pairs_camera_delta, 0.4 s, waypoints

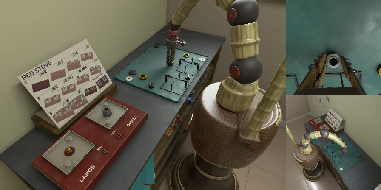R 212 -255 1435, 2 74 67, 54 -57 62, 42. Base. Camera 816, -2 -74 -67

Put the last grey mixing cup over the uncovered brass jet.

position x=-8 y=-11 z=-25 grip=-6 | base forward=+0 left=+0 turn_left=+0.0
